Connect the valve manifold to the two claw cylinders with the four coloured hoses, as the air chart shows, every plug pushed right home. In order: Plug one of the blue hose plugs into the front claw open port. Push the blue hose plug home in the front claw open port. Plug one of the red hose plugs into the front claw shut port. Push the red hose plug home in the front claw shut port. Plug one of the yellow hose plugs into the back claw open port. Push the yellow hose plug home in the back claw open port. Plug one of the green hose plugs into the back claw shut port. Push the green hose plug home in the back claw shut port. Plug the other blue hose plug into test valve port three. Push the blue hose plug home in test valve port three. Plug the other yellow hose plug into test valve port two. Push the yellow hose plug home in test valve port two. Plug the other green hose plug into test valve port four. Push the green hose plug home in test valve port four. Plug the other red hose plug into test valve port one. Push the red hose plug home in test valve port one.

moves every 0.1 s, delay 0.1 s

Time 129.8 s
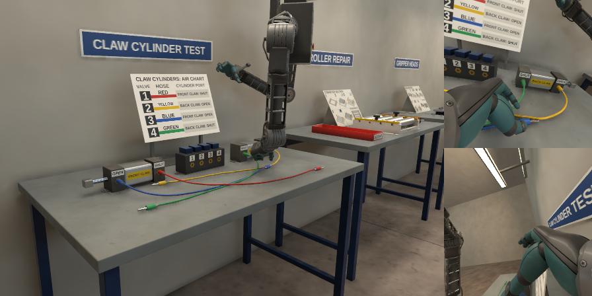C512 R510502688511542410429440464096t515488623i521606624m504606625r487607622e596530777 L549592609539570559583500445016t515475624i515431625m506457574r490460566e551471562

R500510500e497517500 L500510500e496509499
Le498502499
hold
hold
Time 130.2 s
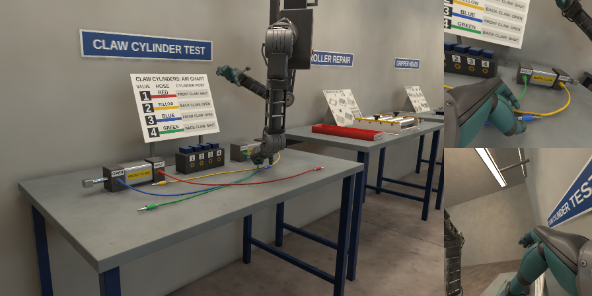C512 R510506688511542410429440464096t515488623i521606624m504606625r487607622e595537777 L549595608539570559583500445016t515475624i515431625m506457574r490460566e550475561

hold
hold
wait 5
L500501502500501500500
L500502503500503500500
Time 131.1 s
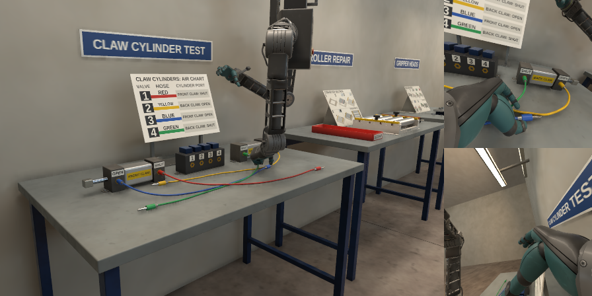C512 R510506688511542410429440464096t515488623i521606624m504606625r487607622e595536777 L549595609540570559583500445016t515475624i515431625m506457574r490460566e551475561

L500503505500504500500
L500504505500504500500
L500504505500504500500
L500503504500504500500
